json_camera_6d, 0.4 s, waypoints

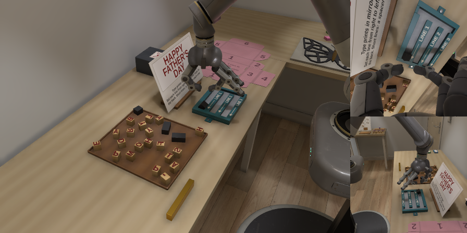R 107 -96 1077, 7 79 61, 99 4 -16, 23, tips 0 -24 158, 30 125 157, 0 22 160, -30 125 156. Camera 697, 0 -78 -63
{"arm": {"position": [0.107, -0.096, 1.077], "rotation": [0.151, -0.617, 0.773, 0.986, 0.042, -0.159], "gripper": 0.023, "thumb": [0.000, -0.024, 0.158], "index": [0.030, 0.125, 0.157], "middle": [0.000, 0.022, 0.160], "ring": [-0.030, 0.125, 0.156]}}

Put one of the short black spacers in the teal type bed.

{"arm": {"position": [0.113, -0.093, 1.074], "rotation": [-0.577, -0.512, 0.636, 0.816, -0.394, 0.422], "gripper": 0.023, "thumb": [0.000, -0.025, 0.157], "index": [0.030, 0.125, 0.157], "middle": [0.000, 0.022, 0.160], "ring": [-0.030, 0.123, 0.158]}}
